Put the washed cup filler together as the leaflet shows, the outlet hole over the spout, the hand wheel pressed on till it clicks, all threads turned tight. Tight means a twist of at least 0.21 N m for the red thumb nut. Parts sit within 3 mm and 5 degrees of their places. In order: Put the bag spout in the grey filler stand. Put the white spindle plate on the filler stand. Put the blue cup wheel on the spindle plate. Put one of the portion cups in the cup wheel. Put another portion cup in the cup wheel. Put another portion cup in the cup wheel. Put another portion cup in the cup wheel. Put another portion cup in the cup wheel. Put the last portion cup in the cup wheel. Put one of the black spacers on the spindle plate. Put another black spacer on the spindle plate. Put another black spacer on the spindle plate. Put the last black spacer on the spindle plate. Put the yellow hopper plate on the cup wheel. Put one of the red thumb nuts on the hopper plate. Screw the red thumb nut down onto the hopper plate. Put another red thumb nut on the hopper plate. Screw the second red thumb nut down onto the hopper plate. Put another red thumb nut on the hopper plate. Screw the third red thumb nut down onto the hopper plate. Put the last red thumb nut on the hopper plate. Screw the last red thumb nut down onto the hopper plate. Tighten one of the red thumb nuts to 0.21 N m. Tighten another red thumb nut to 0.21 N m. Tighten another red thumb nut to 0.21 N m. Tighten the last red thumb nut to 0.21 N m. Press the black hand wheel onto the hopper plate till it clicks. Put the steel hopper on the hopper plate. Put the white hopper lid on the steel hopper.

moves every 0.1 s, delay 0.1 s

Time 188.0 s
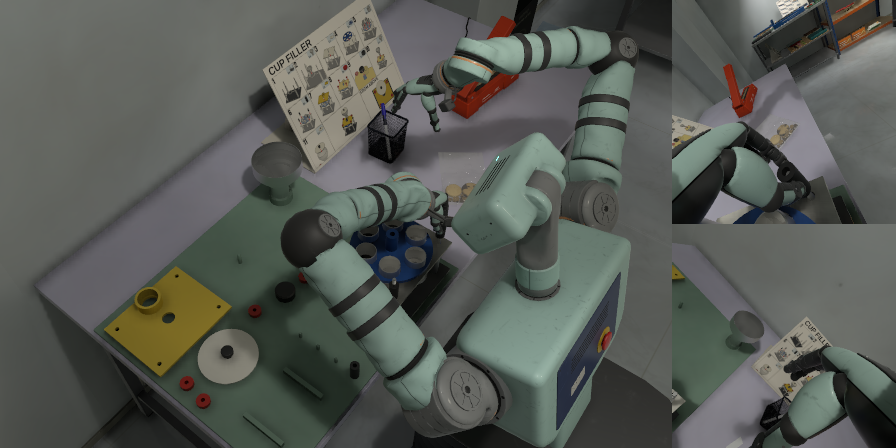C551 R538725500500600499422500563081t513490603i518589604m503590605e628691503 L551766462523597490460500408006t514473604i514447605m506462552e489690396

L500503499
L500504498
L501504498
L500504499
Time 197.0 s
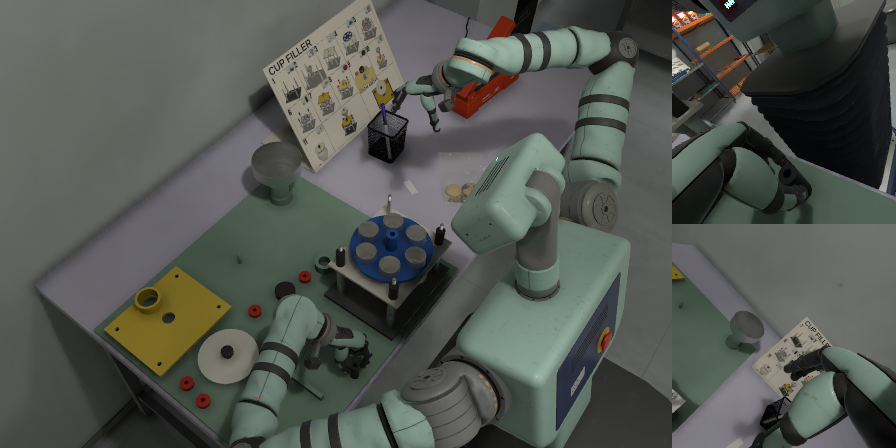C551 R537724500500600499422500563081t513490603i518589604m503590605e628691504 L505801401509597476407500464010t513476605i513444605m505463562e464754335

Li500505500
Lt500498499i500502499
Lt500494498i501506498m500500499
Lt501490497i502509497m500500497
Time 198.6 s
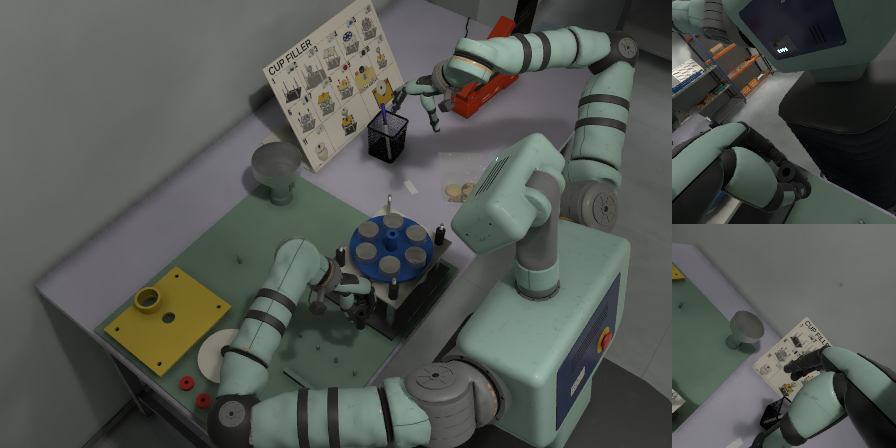C551 R537725500500600499422500563081t513490603i518589604m503590605e628691504 L508768414510597476409500458006t513473604i514447605m505463554e460736348

L511475543500495500500
L511479545501496500500
L512482546501495500500
L512485546501495500500
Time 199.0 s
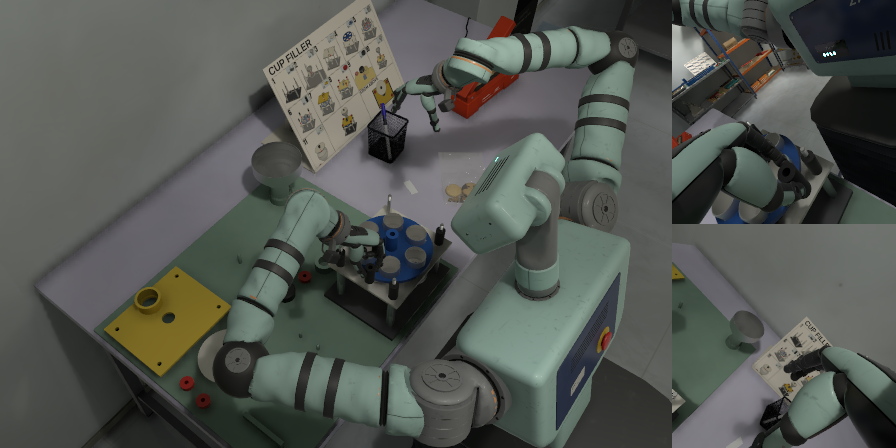C551 R537725500500600499422500563081t513490603i518589604m503590605e628691503 L513757433512596476412499453006t513473604i514447605m505463554e461730368

L512488547501495500500
L512490548501495500500
L512492548502495500500
L512496548502495500500t502491497m500499499
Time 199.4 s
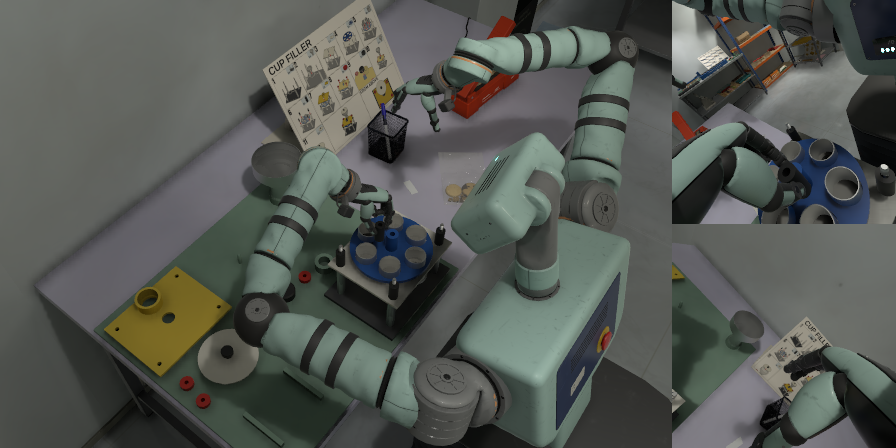C551 R537725500500600499422500563081t513490603i518589604m503590605e628691503 L519751454514596476415499447006t513473604i514447605m505463554e469726387

L511499547501495501500
L511502544501496501500
L510505539
L506509527e525512524
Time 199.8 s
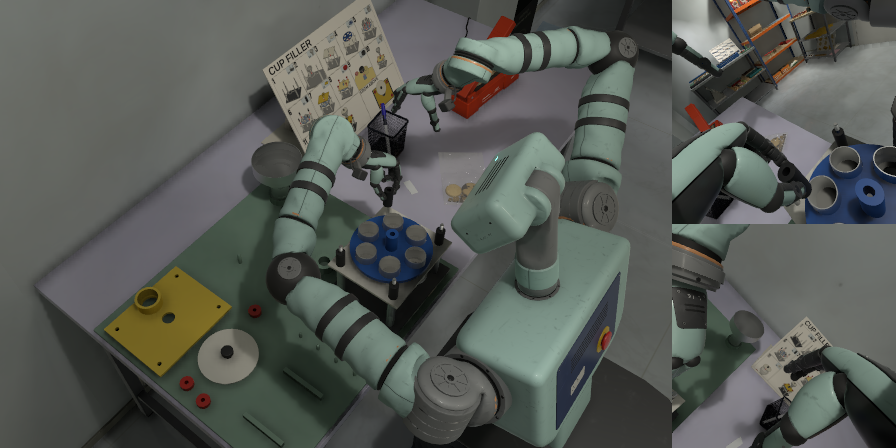C551 R538725500500600499422500563081t513490603i518589604m503590605e628691503 L524751475515596477419499442006t514473604i514447605m505462553e481724404

L503511514
L501507505502499500500
hold
hold
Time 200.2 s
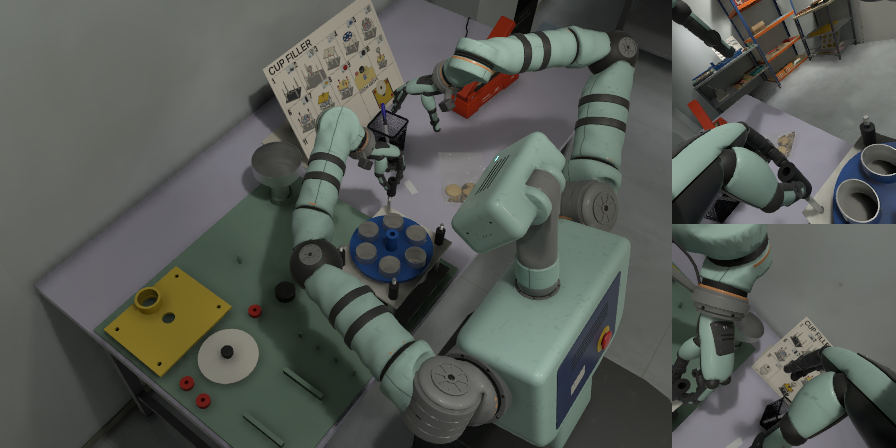C551 R538725500500600499422500563081t513490603i518589604m503590605e628691503 L526755483516596478419500441006t514473604i514447605m505462553e489728410

hold
hold
hold
L500499498
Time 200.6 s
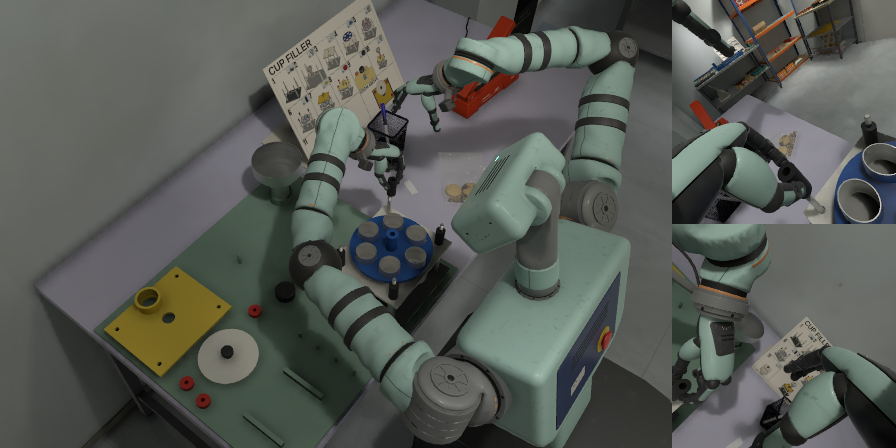C551 R538725500500600499422500563081t513490603i518589604m503590605e628691503 L526755483516597479420500441006t514473604i514447605m505462553e488728410

hold
L500499498
L500499498
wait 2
L500499498
L498500498
L498501498501500500500
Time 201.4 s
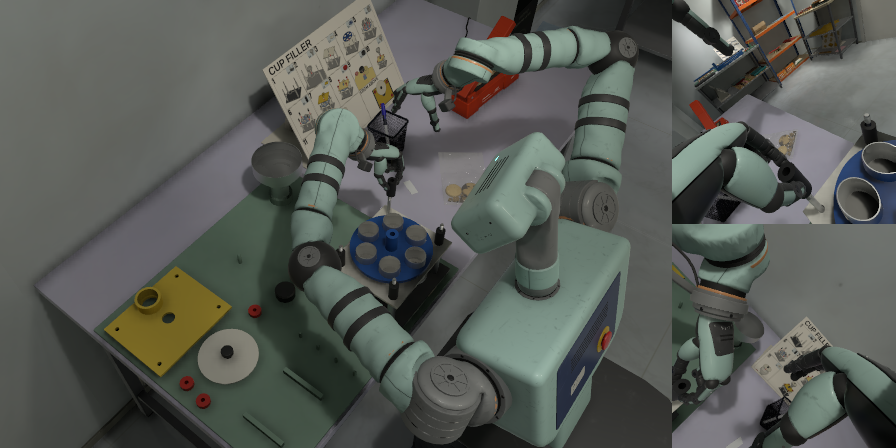C551 R538725500500600499422500563081t513490603i518589604m503590605e628691503 L526755483516597479420500441006t514473604i514447605m505462553e488728410

L499502498
L500503498
L500504498
L501504498
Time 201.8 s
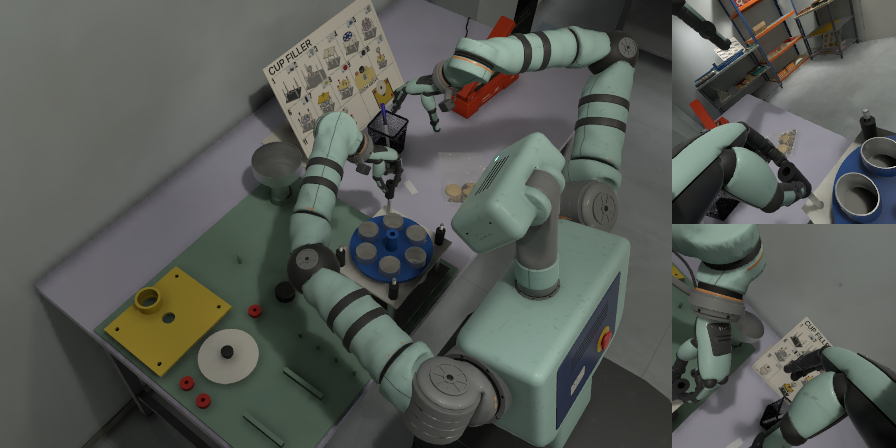C551 R538725500500600499422500563081t513490603i518589604m503590605e628691503 L525757483516597480420501441006t514473604i514447605m505462553e487729410

L501504498
L500504498
L500503498
L500503498
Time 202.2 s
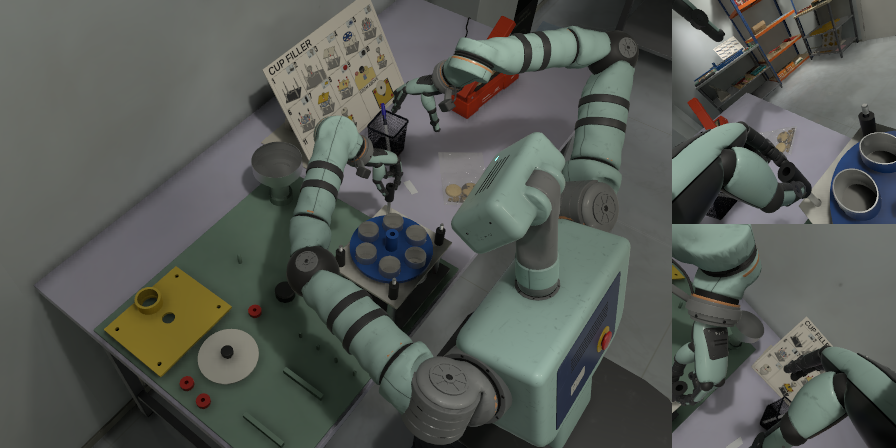C551 R538725500500600499422500563081t513490603i518589604m503590605e628691503 L525759483516597480420501441006t514473604i514447605m505462553e487731409

L500504498
L500505498
L500498499
hold
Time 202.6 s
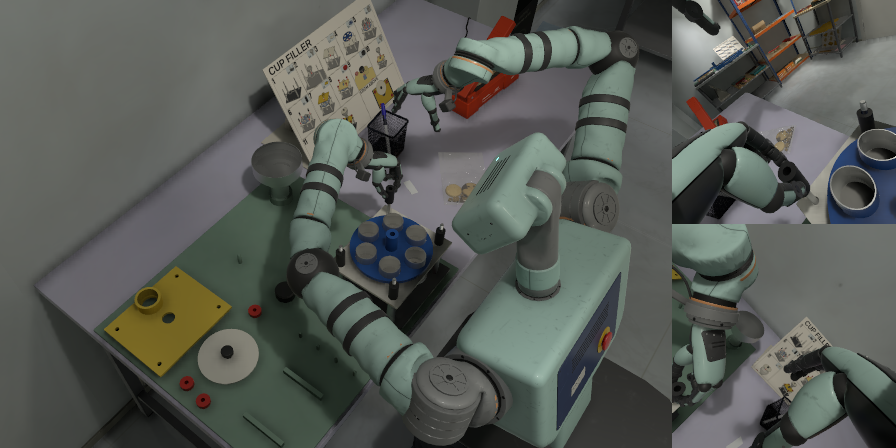C551 R538725500500600499422500563081t513490603i518589604m503590605e628691503 L525761483516597480420501441006t514473604i514446605m505462553e487732409

hold
hold
hold
L501498498
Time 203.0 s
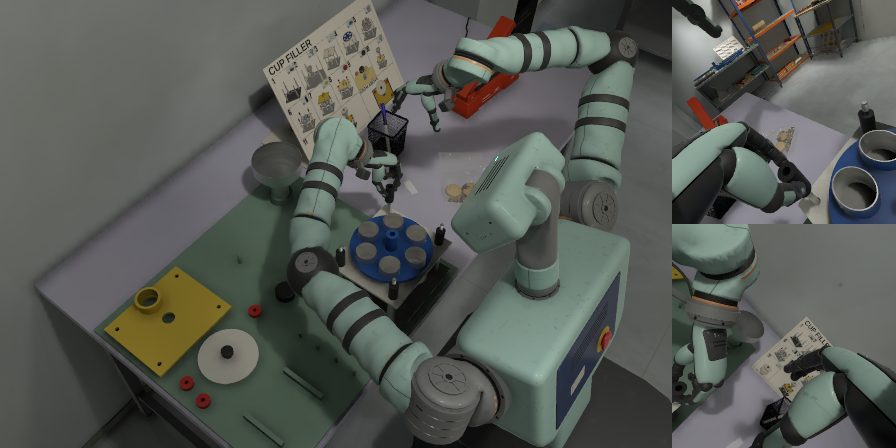C551 R538725500500600499422500563081t513490603i518589604m503590605e628691503 L525760483516597480420501441006t514473604i514447605m505462553e487732409

hold
hold
L501496498
hold
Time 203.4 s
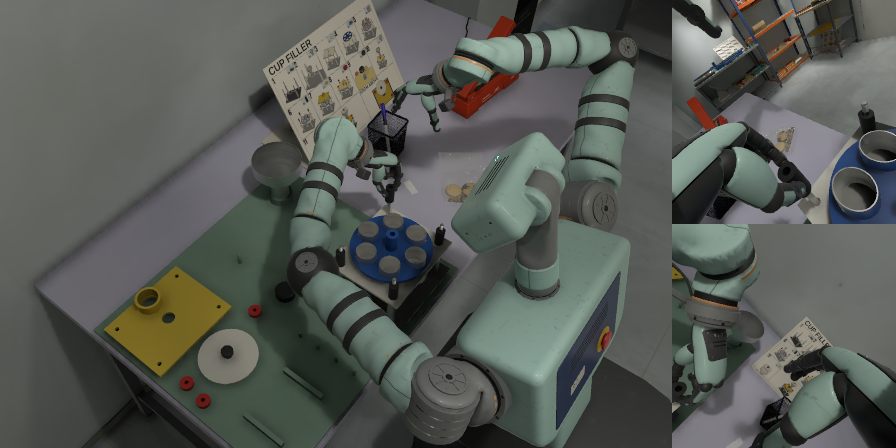C551 R538725500500600499422500563081t513490603i518589604m503590605e628691503 L525760483516597480420501441006t514473604i514447605m505462553e487731409

hold
L500499498
L501500498
hold
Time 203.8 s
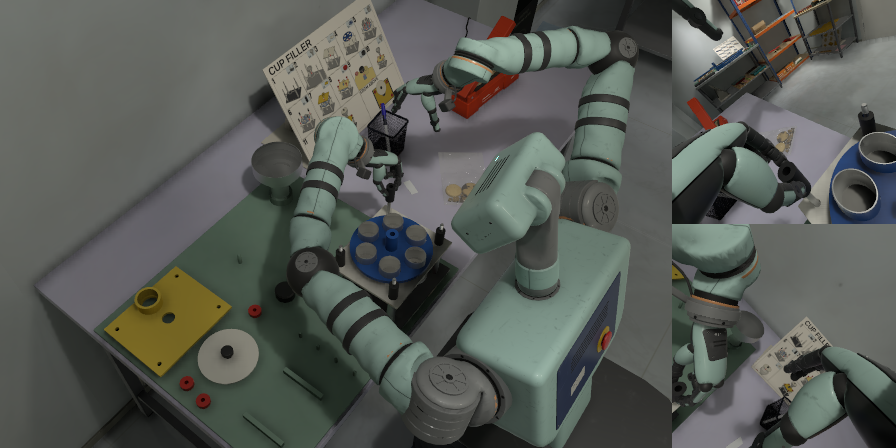C551 R538725500500600499422500563081t513490603i518589604m503590605e628691503 L525760483516597480420501441006t514473604i514447605m505462553e487731409

L500499500
hold
L500499499
L499499498
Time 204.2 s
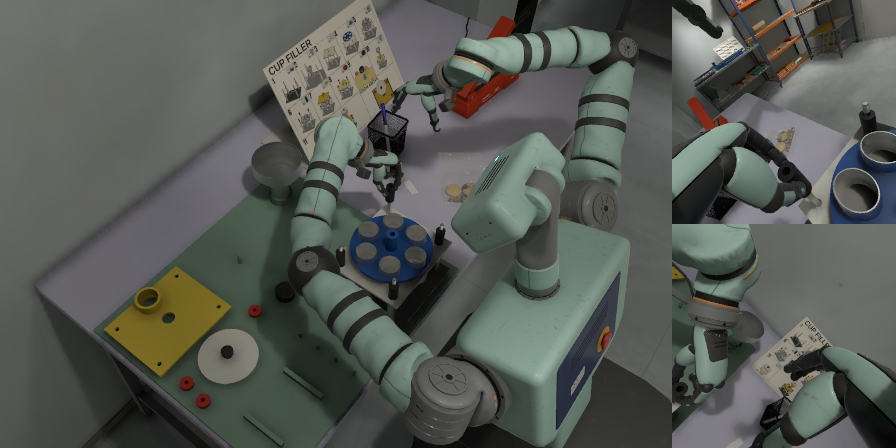C551 R538725500500600499422500563081t513490603i518589604m503590605e628691503 L525760483516597480420501441006t514473604i514447605m505462553e488731410

L499499497
L500500497
L501502498
L501503498
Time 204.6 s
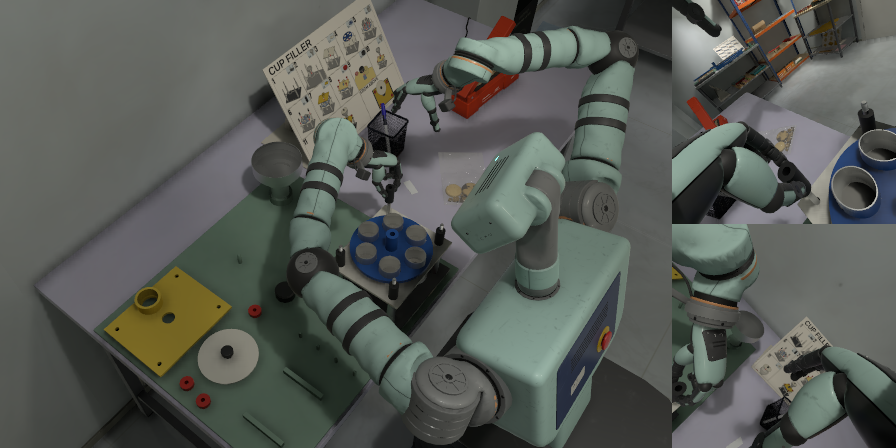C551 R538725500500600499422500563081t513490603i518589604m503590605e628691503 L525761483516597480420501441006t514473604i514447605m505462553e487732409

L501503498
L501503498
L501504499
L500504499
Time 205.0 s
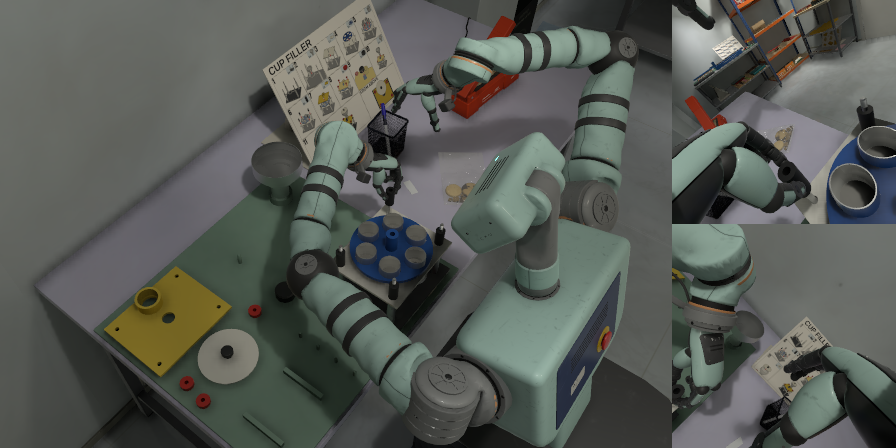C551 R538725500500600499422500563081t513490603i518589604m503590605e628691503 L525763483516597480420501441006t514473604i514447605m505462553e487733409

L500503498
L500503498
L500504498
L500504498
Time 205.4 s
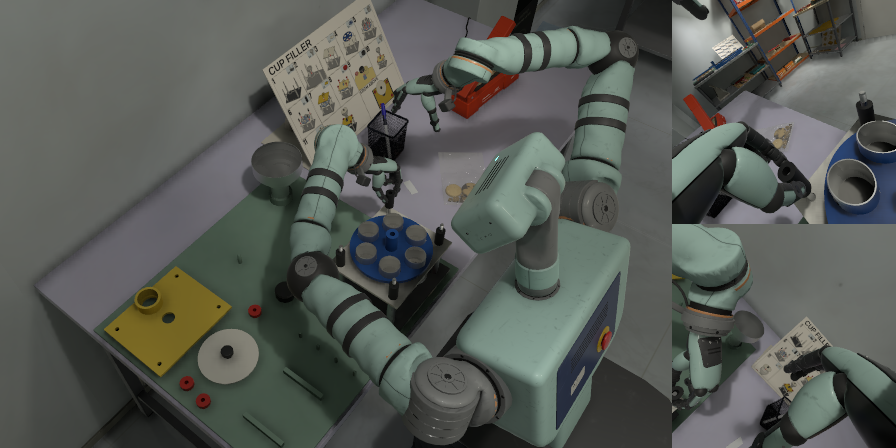C551 R538725500500600499422500563081t513490603i518589604m503590605e628691503 L525765483516597480420501441006t514473604i514447605m505462553e487734409

L500503498
L501503498
L501504498
L500504499
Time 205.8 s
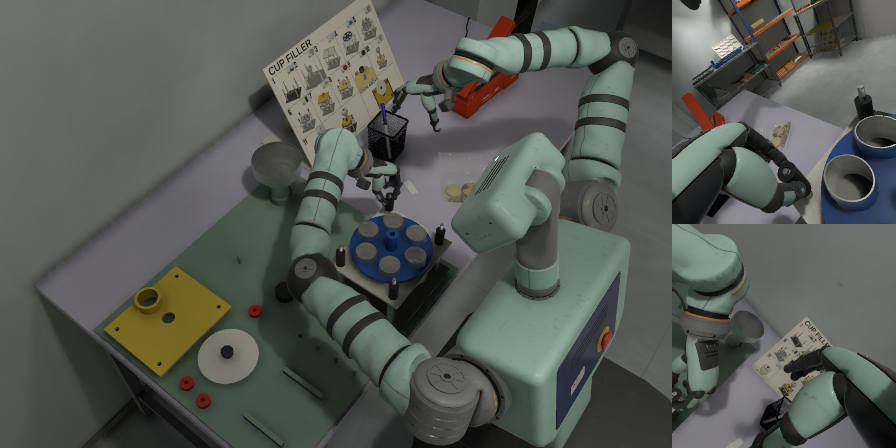C551 R538725500500600499422500563081t513490603i518589604m503590605e628691503 L525767483516597480420501441006t514473604i514447605m505462553e487736409

L500503499
L500503498
L500504498
L500504498
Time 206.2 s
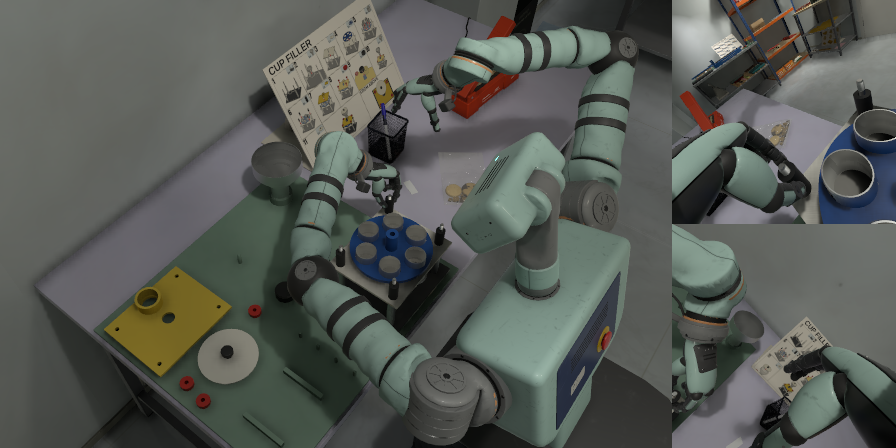C551 R538725500500600499422500563081t513490603i518589604m503590605e628691503 L525770483516597480420501441006t514473604i514447605m505462553e487737409

L501503498
L501502498
hold
hold
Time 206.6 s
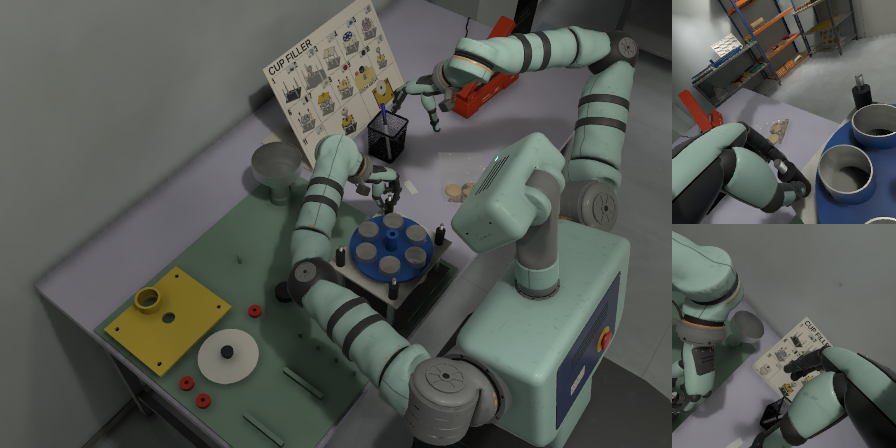C551 R538725500500600499422500563081t513490603i518589604m503590605e628691503 L525772483516597480420501441006t514473604i514447605m505462553e487739409

L500499499
hold
hold
Lt501495499i500505499
Lt500499500i500501500
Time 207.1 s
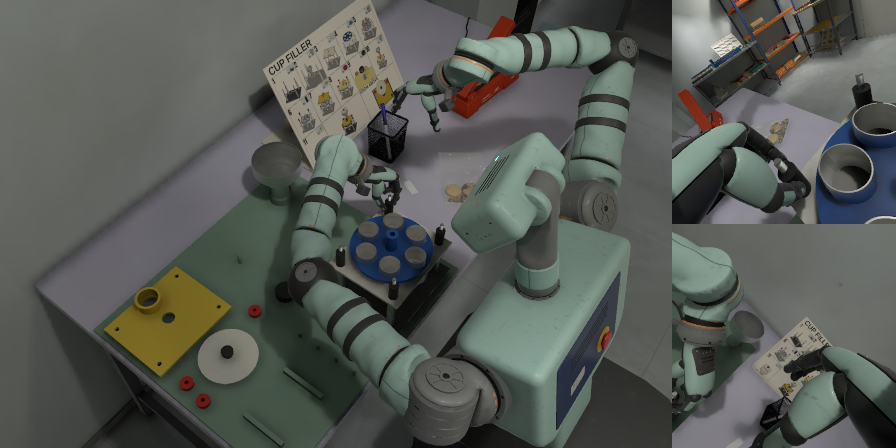C551 R538725500500600499422500563081t513490603i518589604m503590605e628691503 L525772483516597480420501441006t514473604i514447605m505462553e487739409

Lt500501500i500499500
Lt500501500i500498500
Lt500502500i500498500
Lt500503500i500497500
Lt500509500i500492500m500501503
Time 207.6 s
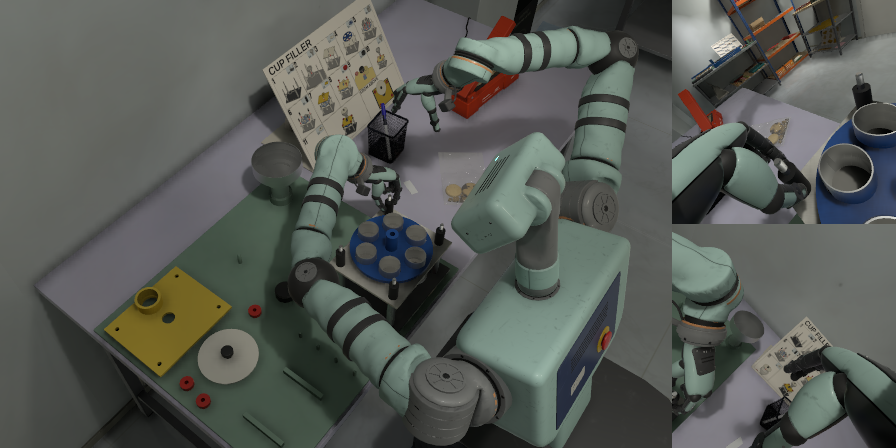C551 R538725500500600499422500563081t513490603i518589604m503590605e628691503 L525772483516597480420501441010t514475604i513444605m505462553e487739409

Lt500514500i500487500m500500505
Lt499518500i500483500m500500505
Lt499519500i500483500m500500505
Lm500501504
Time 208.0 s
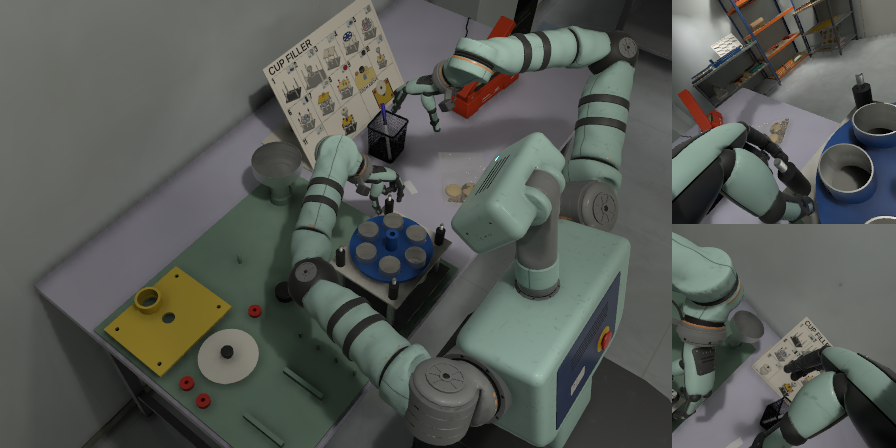C551 R538725500500600499422500563081t513490603i518589604m503590605e628691503 L525772483516597480420501441037t513494605i513426606m505462558e487739409

Lm500501504
hold
hold
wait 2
L500493498t501501500
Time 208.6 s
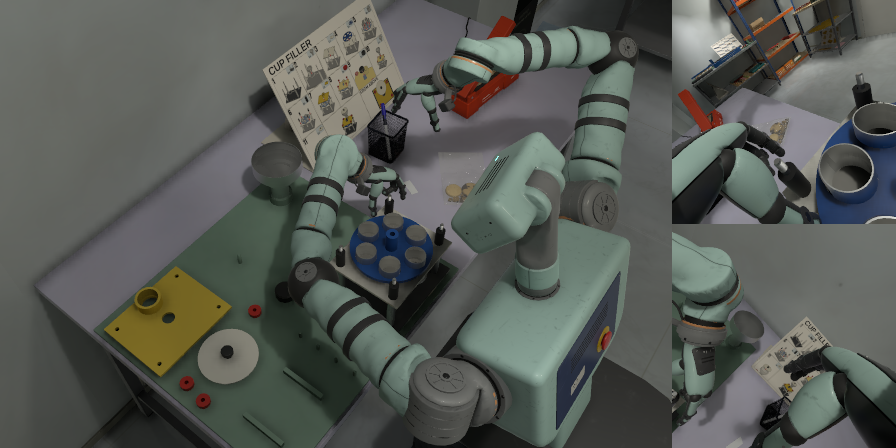C551 R538725500500600499422500563081t513490603i518589604m503590605e628691503 L525772483516597480420501441046t512501605i513420605m505463562e487739409

L500484497
L496476496500499500500
L488469494501498500500
L478469491501495500500t500499500
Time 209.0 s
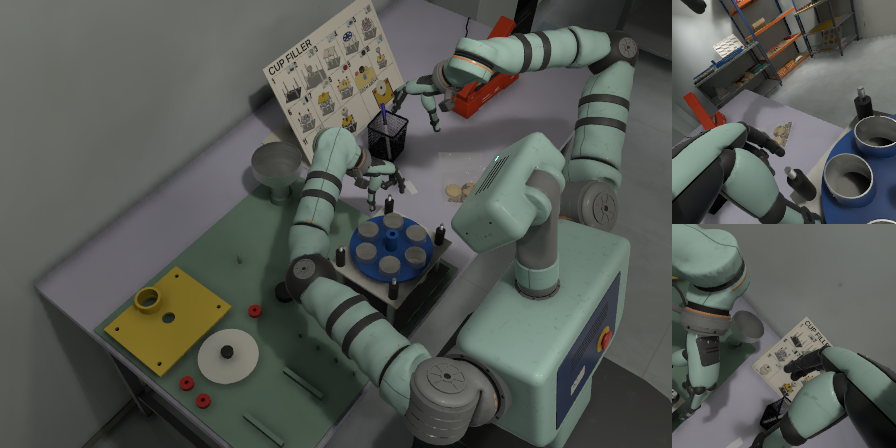C551 R538725500500600499422500563081t513490603i518589604m503590605e628691503 L524764483516597480420501440047t513502605i513420605m505463562e486736408

L468474487500490501500
L461481485499485502500
L459488485500483503500
L459494485500483503500e480493474
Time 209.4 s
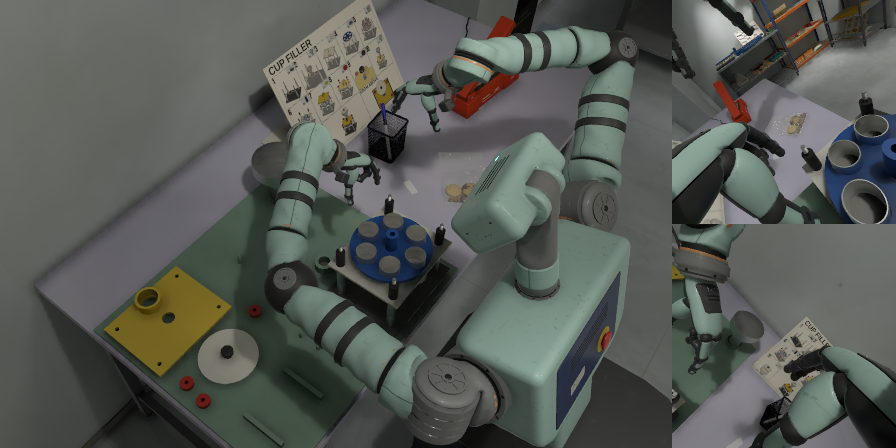C551 R537725500500600499422500563081t513490603i518589604m503590605e628691503 L509755478517597483432499427046t513501605i513420605m505463562e478730401

L459498484500482503500
L459500484500482503500
L459502484500483503500
L459505485499483503500
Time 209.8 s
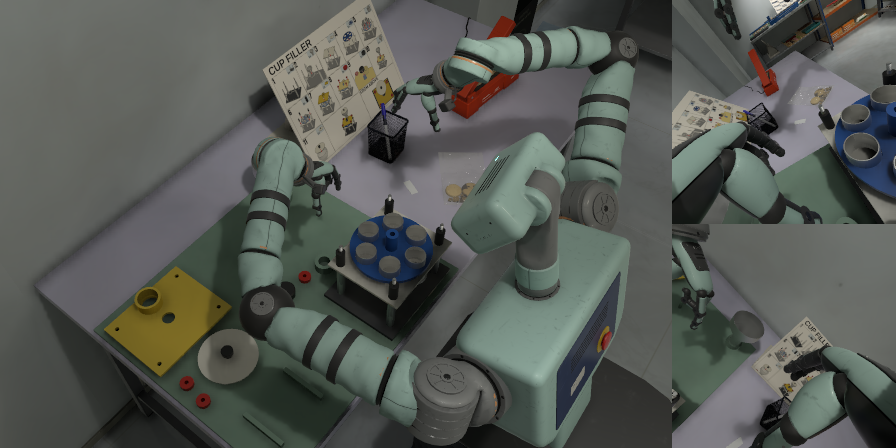C551 R538725500500600499422500563081t513490603i518589604m503590605e628691503 L490755472516598488454497411046t513501605i513420605m505463562e469728388

L460506485499482503500
L460507485500482503500
L460507485500482503500
L461508485500483503500
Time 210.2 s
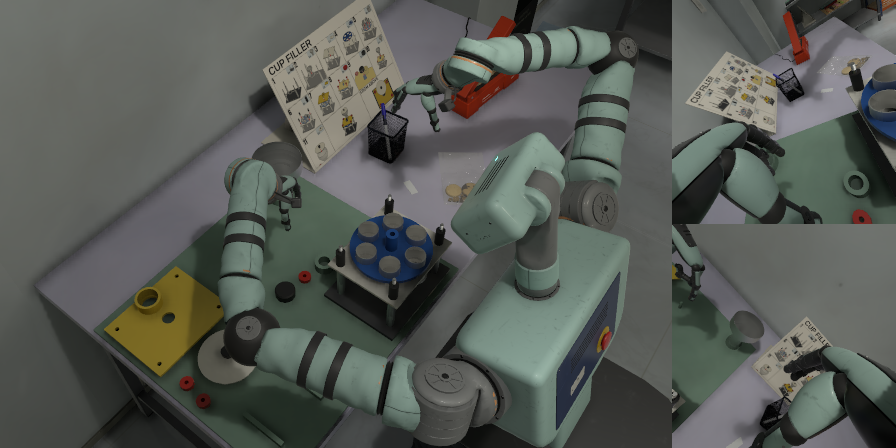C551 R537725500500600499422500563081t513490603i518589604m503590605e628691503 L472758466515599492480495402046t513501605i513420605m505463562e464728377

L461509485500483504500
L461510485500482504500
L461511485500482503500
L461512485500482503500
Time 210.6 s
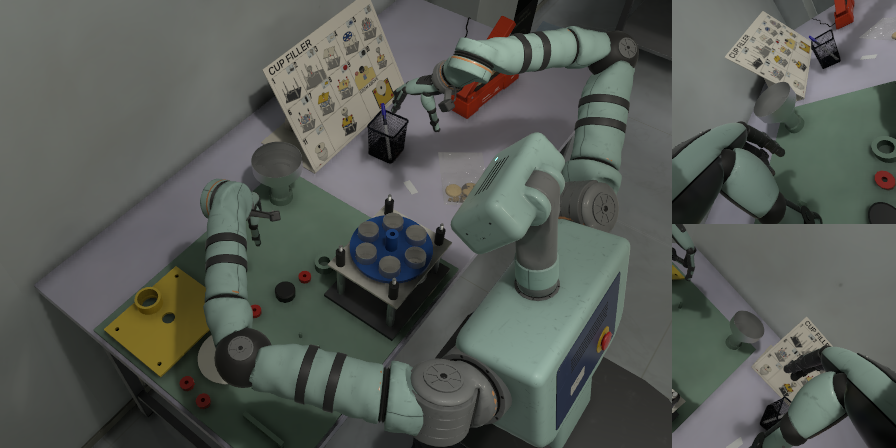C551 R537725500500600499422500563081t513490603i518589604m503590605e628691503 L454763460512599495507494400046t513501605i513420605m505463562e462729368

L461511486500482504500e498500490
L462512486500482504500
L463513486500482504500
L463513486500482503500
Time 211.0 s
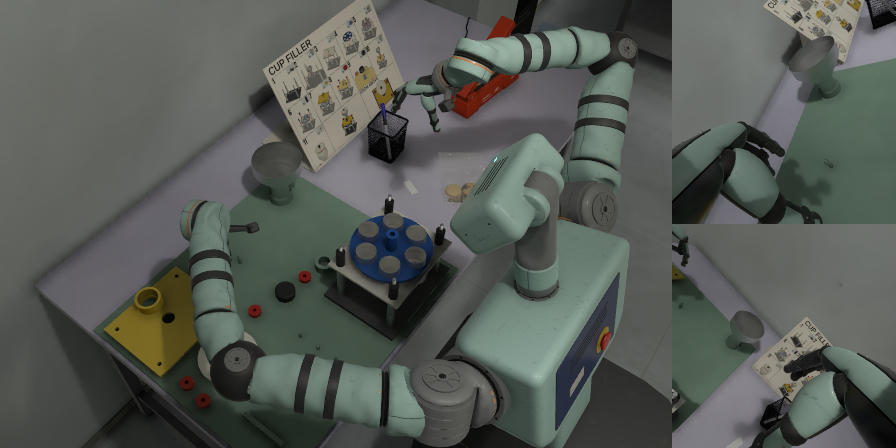C551 R537725500500600499422500563081t513490603i518589604m503590605e628691504 L437769455509600498535495406046t513501605i513420605m505463562e461729363

L463514486500483503500
L463515486500483504500
L463516487500482504500
L463517487500482504500
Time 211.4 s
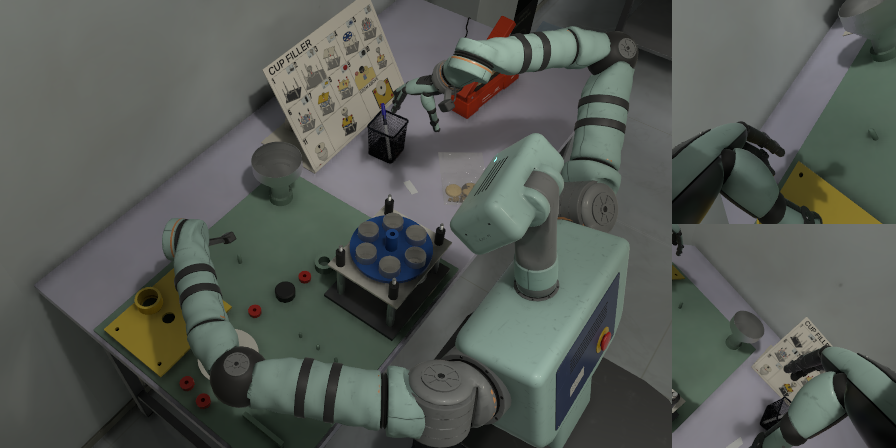C551 R537724500500600499422500563081t513490603i518589604m503590605e628691504 L419776449505600500558497419046t513501605i513420605m505463562e460731362

L463518486500482504500
L464519487500485503500
L465520488500490503500
L471520490500494502500
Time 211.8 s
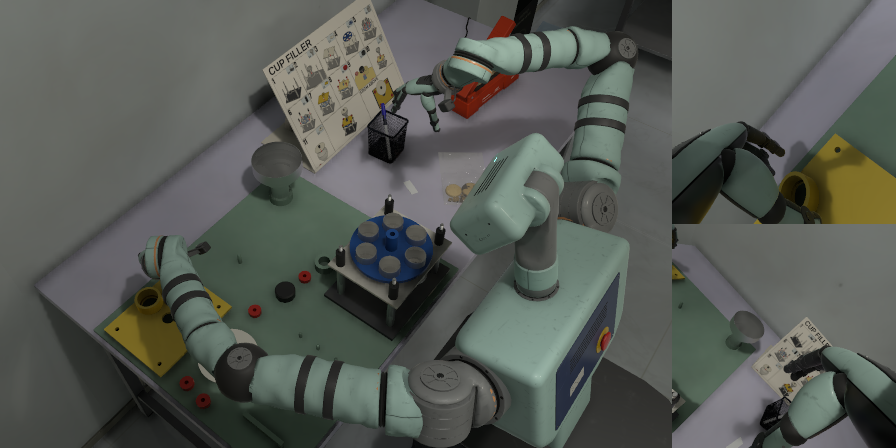C551 R537724500500600499422500563081t513490603i518589604m503590605e628691504 L402785444501600500576499435046t513501605i513420605m505463562e461735366

L481517493
L491511496
L499504498
hold
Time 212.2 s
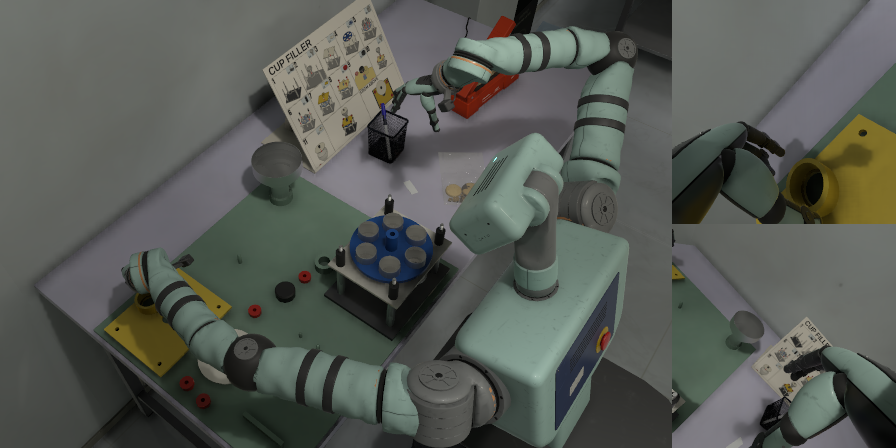C551 R537725500500600499422500563081t513490603i518589604m503590605e628691503 L394792441500600500578500438046t513501605i513420605m505463562e463740372

hold
hold
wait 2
L503498500
hold
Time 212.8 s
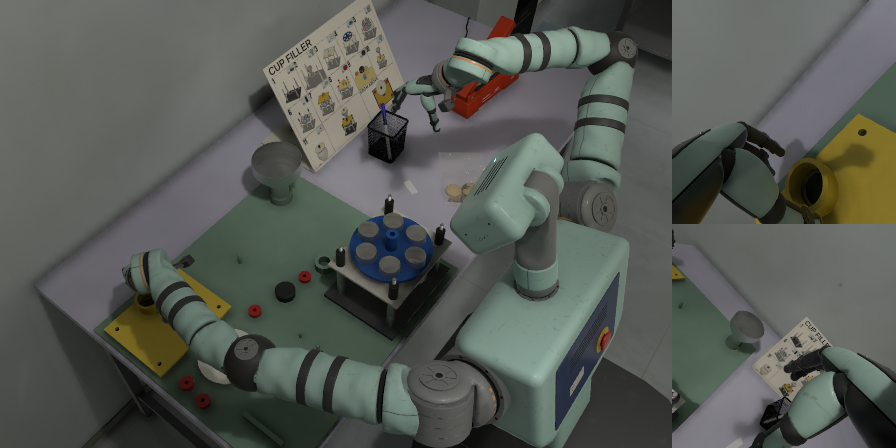C551 R537725500500600499422500563081t513490603i518589604m503590605e628691503 L394792441500600500578500438046t513501605i513420605m505463562e463741372

hold
hold
L502501499
L502505499
L501508498
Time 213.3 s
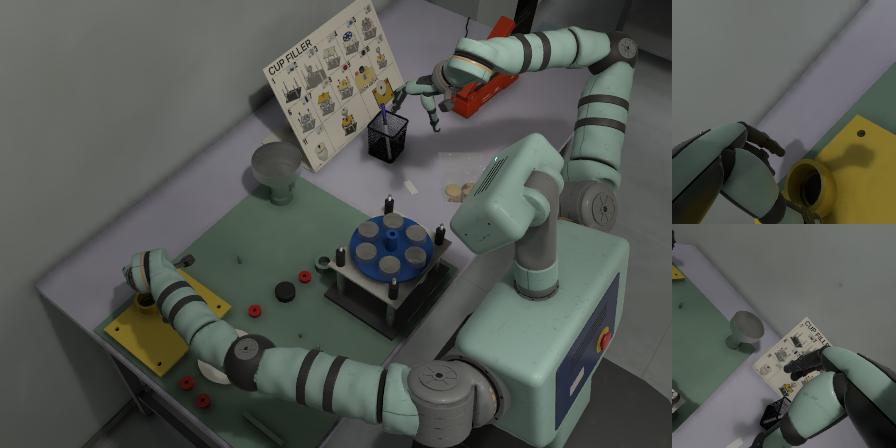C551 R537724500500600499422500563081t513490603i518589604m503590605e628691503 L395792442500600500578500438046t513501605i513420605m505463562e463741372

L501509498
L502509499
L502507499
hold
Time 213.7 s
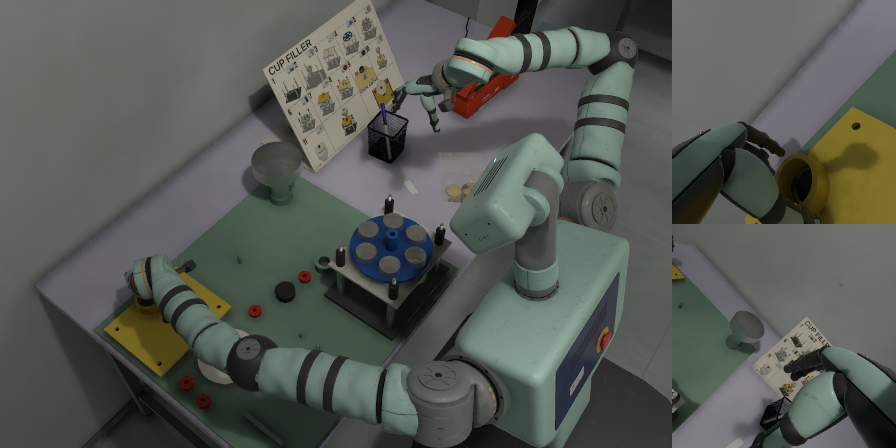C551 R537725500500600499422500563081t513490603i518589604m503590605e628691503 L395797442500600500578500438046t513501605i513420605m505463562e464743374

hold
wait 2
Lt500498500i500503500
Lt500496500i500505500
Lt500496500
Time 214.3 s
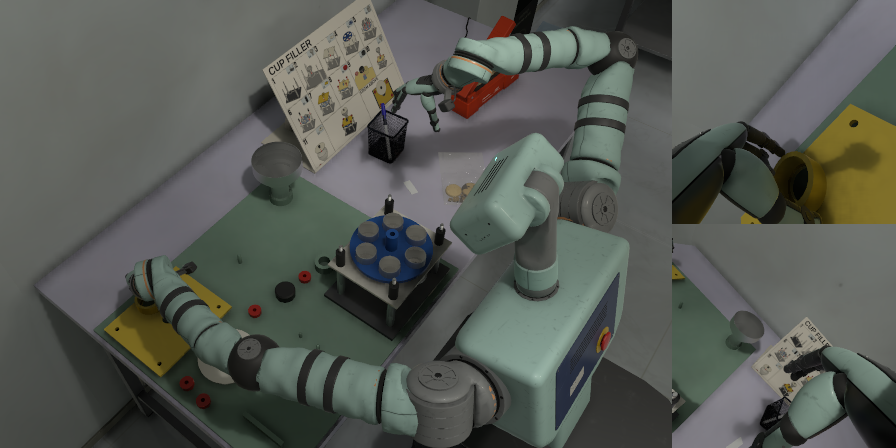C551 R537724500500600499422500563081t513490603i518589604m503590605e628691504 L395798442500600500578500438045t513500605i513422605m505463562e464744374

Lt500496500i500505500
Lt500496500i500505500
Lt500496500i500505500
Lt500496500i500505500
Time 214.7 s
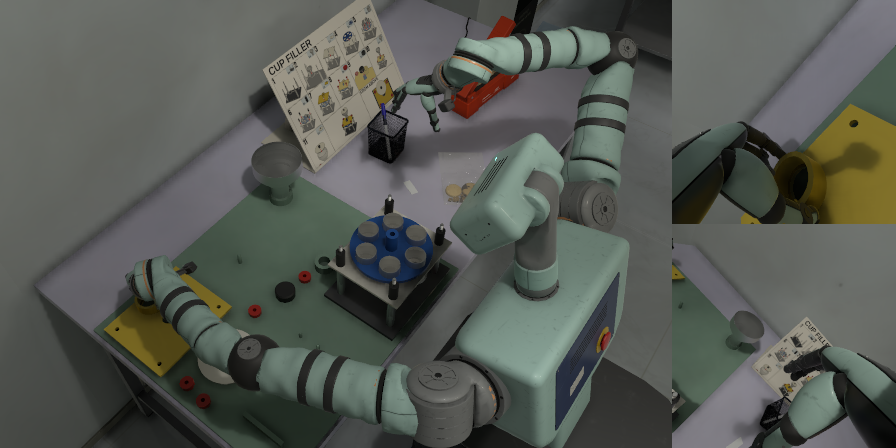C551 R537725500500600499422500563081t513490603i518589604m503590605e628691503 L395798442500600500578500438036t513495605i513428605m505463562e464744374

Li499500500
Lt500490500i500511500m500500499
Lt501478497i502524496m500500497
L502497498t502468494i503534492
L502490498t502468493i503532492m500500497
L504481499t502466492i503534491m500500497
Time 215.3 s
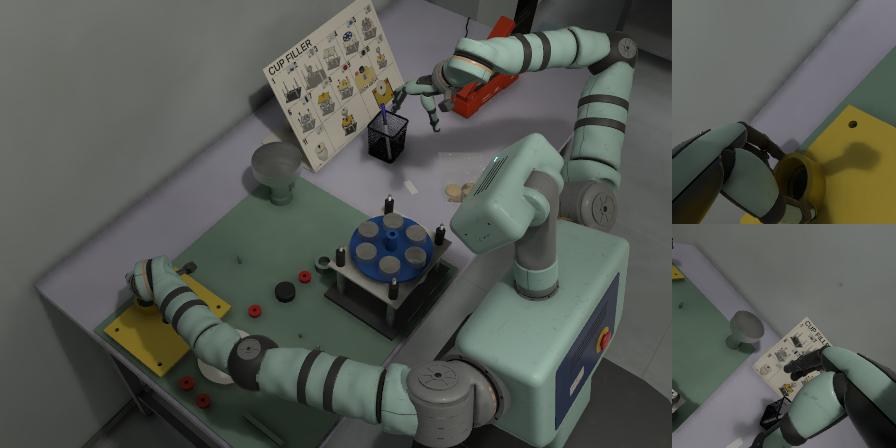C551 R537725500500600499422500563081t513490603i518589604m503590605e628691504 L395798441500600500578500438033t513492605i512431605m505463560e464744374

L509468500e496482493
L515457501i505533491m500500497
L524454503
L533456505
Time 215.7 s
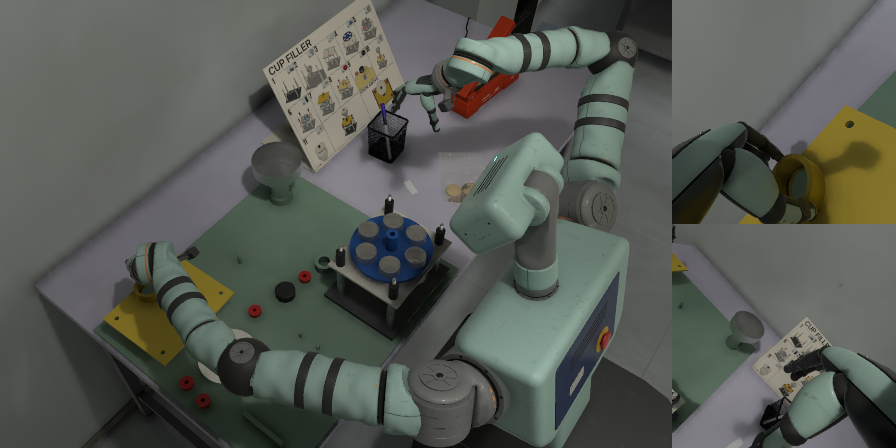C551 R537724500500600499422500563081t513490603i518589604m503590605e628691503 L399784442499600501578501438032t513492605i511431605m505463556e462736368

L539459507m500500498
L542464508
L544468508
L547470508t501466491m500499498
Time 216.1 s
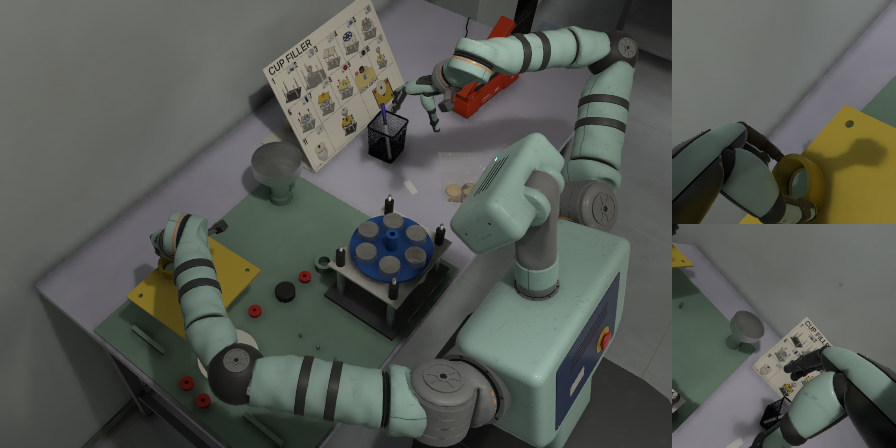C551 R537725500500600499422500563081t513490603i518589604m503590605e628691503 L416768446499600501578502438032t513492605i511431605m505463554e460727361

L549472509e503478501
L550475510e504479505
L550477510
L551479510
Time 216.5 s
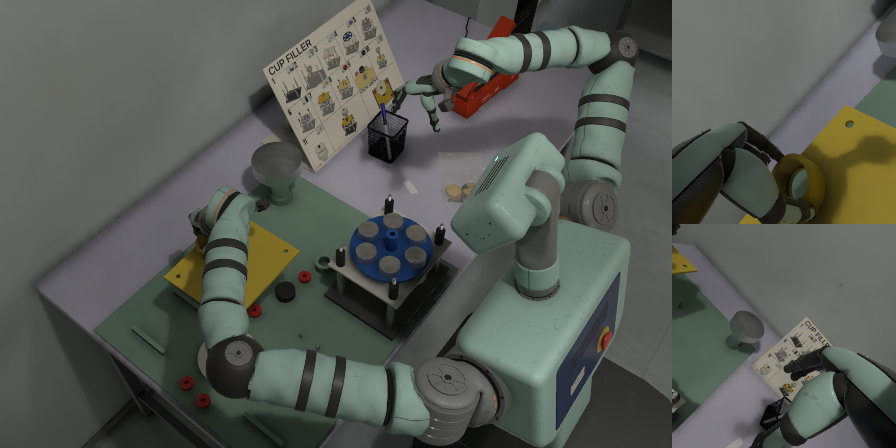C551 R537724500500600499422500563081t513490603i518589604m503590605e628691503 L439756450499600501578502438033t513492605i511431605m505462552e462716360

L551481510
L552483510499500499500t500466491
L553484510
L553485510
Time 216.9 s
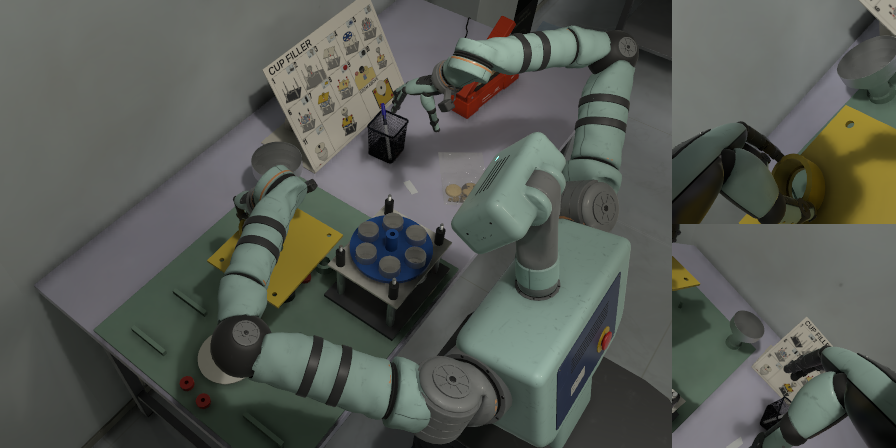C551 R537725500500600499422500563081t513490603i518589604m503590605e628691503 L459751454499600501578501438033t512492605i511431605m505462552e464710364

L553488510
L553490510
L553491510
L553493510
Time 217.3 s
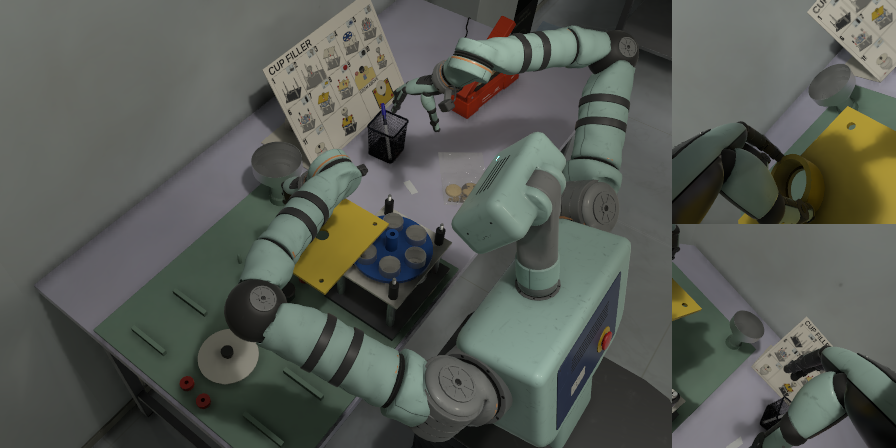C551 R537725500500600499422500563081t513490603i518589604m503590605e628691503 L482746458499600500578501438033t511492604i511431605m505462552e469702373

L553497510
L552501510
L547506509
L539511506
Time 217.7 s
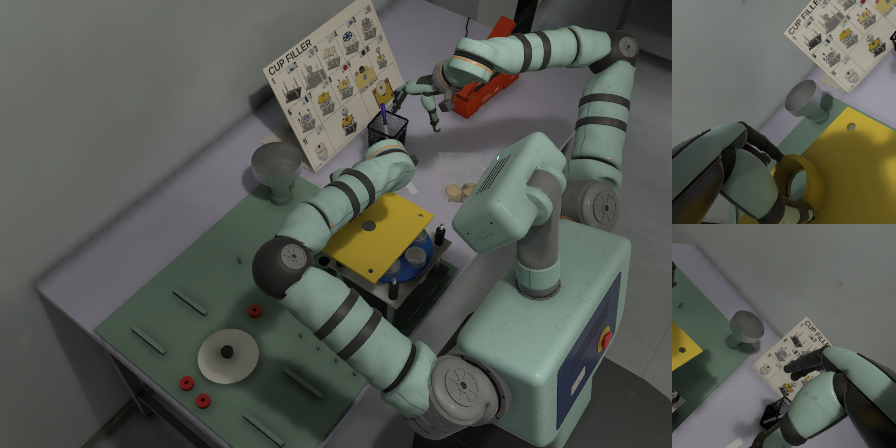C551 R538725500500600499422500563081t513490603i518589604m503590605e628691503 L505747463499600500578501438033t511492604i511431605m505462552e478695386

L525513503
L512512501
L504507499
hold
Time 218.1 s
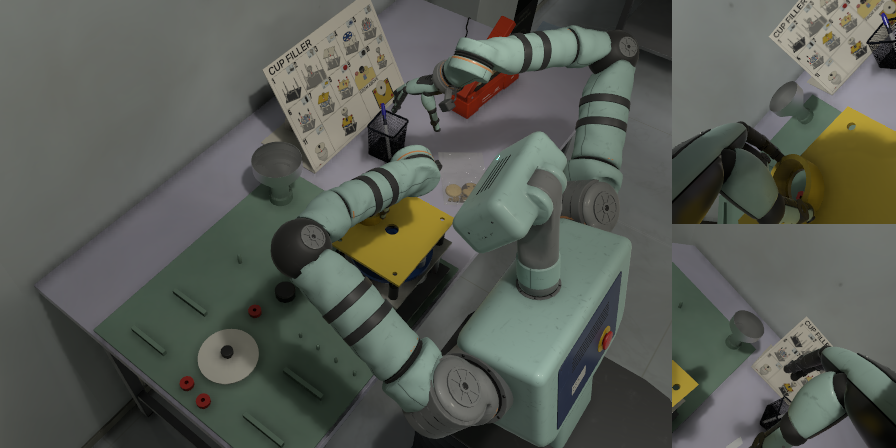C551 R538725500500600499422500563081t513490603i518589604m503590605e628690503 L514753465499600500578501438033t511492604i511431605m505462552e485694394

L501498498500500499500
hold
hold
hold
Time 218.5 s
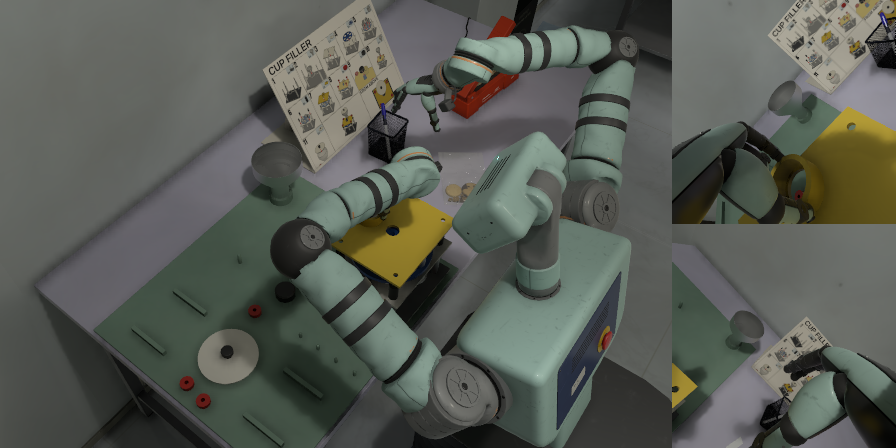C551 R538725500500600499422500563081t513490603i518589604m503590605e628691503 L514753465500600500578500438033t511492604i511431605m505462552e484695395

L499498498
L498498498
hold
hold
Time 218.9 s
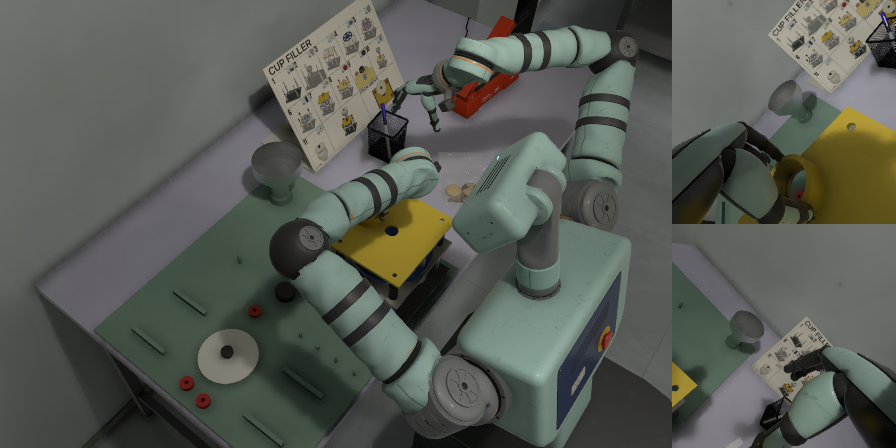C551 R538725500500600499422500563081t513490603i518589604m503590605e628691503 L514753465500600500578500438033t511492604i511431605m505462552e484695394

hold
L501498499500500499500
L502500500500500498500
L502501501500501498500t501467492
